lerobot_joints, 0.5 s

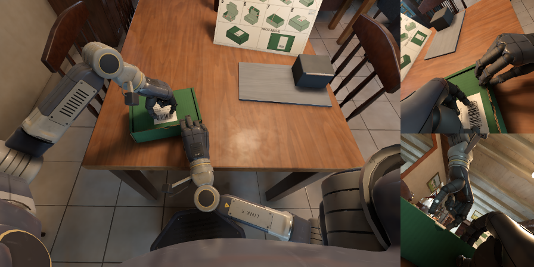R joints -69 -17 9 102 -99 -59 100, 419 -17 821, 87 5 -50, 50 3 87, 21, tips 15 29 124, 24 65 126, 6 65 125, -10 40 66, -21 39 60. L joints 33 62 -70 90 75 -81 -23, 467 54 847, -9 9 -99, -30 95 12, 24, tips 15 -22 125, 16 -77 126, 6 -44 74, -10 -40 66, -21 -39 60. Torso joints 494. Base. Head -9 60. Camera 94 -10 1338, 49 -8 -87, -16 -99 0
{"right_j1.pos": -69.4, "right_j2.pos": -16.9, "right_j3.pos": 8.6, "right_j4.pos": 101.6, "right_j5.pos": -99.0, "right_j6.pos": -58.9, "right_j7.pos": 100.2, "right_grip.pos": 22, "right_thumb_x.pos": 15.1, "right_thumb_y.pos": 28.9, "right_thumb_z.pos": 124.5, "right_index_x.pos": 23.6, "right_index_y.pos": 65.3, "right_index_z.pos": 125.6, "right_middle_x.pos": 6.3, "right_middle_y.pos": 65.2, "right_middle_z.pos": 125.3, "right_ring_x.pos": -9.8, "right_ring_y.pos": 40.1, "right_ring_z.pos": 65.9, "right_little_x.pos": -21.5, "right_little_y.pos": 38.7, "right_little_z.pos": 59.6, "left_j1.pos": 32.9, "left_j2.pos": 61.7, "left_j3.pos": -70.2, "left_j4.pos": 90.2, "left_j5.pos": 75.3, "left_j6.pos": -81.0, "left_j7.pos": -22.6, "left_grip.pos": 25, "left_thumb_x.pos": 14.9, "left_thumb_y.pos": -21.8, "left_thumb_z.pos": 124.7, "left_index_x.pos": 16.2, "left_index_y.pos": -77.1, "left_index_z.pos": 125.9, "left_middle_x.pos": 6.4, "left_middle_y.pos": -43.9, "left_middle_z.pos": 74.5, "left_ring_x.pos": -9.9, "left_ring_y.pos": -40.3, "left_ring_z.pos": 66.3, "left_little_x.pos": -21.4, "left_little_y.pos": -39.1, "left_little_z.pos": 59.6, "t1.pos": 493.6, "forward.pos": 0.0, "left.pos": 0.0, "turn_left.pos": 0.0, "pan.pos": -9.2, "tilt.pos": 60.3}

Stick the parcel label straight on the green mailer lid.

{"right_j1.pos": -69.4, "right_j2.pos": -16.8, "right_j3.pos": 8.6, "right_j4.pos": 101.5, "right_j5.pos": -98.7, "right_j6.pos": -58.7, "right_j7.pos": 100.0, "right_grip.pos": 19, "right_thumb_x.pos": 15.2, "right_thumb_y.pos": 28.7, "right_thumb_z.pos": 124.4, "right_index_x.pos": 23.8, "right_index_y.pos": 63.6, "right_index_z.pos": 124.9, "right_middle_x.pos": 6.9, "right_middle_y.pos": 61.7, "right_middle_z.pos": 124.2, "right_ring_x.pos": -9.9, "right_ring_y.pos": 40.4, "right_ring_z.pos": 65.6, "right_little_x.pos": -20.9, "right_little_y.pos": 38.8, "right_little_z.pos": 59.0, "left_j1.pos": 37.3, "left_j2.pos": 61.1, "left_j3.pos": -70.0, "left_j4.pos": 88.7, "left_j5.pos": 75.9, "left_j6.pos": -82.6, "left_j7.pos": -28.0, "left_grip.pos": 28, "left_thumb_x.pos": 14.8, "left_thumb_y.pos": -21.7, "left_thumb_z.pos": 124.8, "left_index_x.pos": 11.4, "left_index_y.pos": -81.7, "left_index_z.pos": 126.0, "left_middle_x.pos": 6.4, "left_middle_y.pos": -43.8, "left_middle_z.pos": 74.5, "left_ring_x.pos": -9.9, "left_ring_y.pos": -40.3, "left_ring_z.pos": 66.3, "left_little_x.pos": -20.7, "left_little_y.pos": -39.1, "left_little_z.pos": 59.2, "t1.pos": 492.8, "forward.pos": 0.1, "left.pos": 0.1, "turn_left.pos": 0.0, "pan.pos": -9.2, "tilt.pos": 60.2}
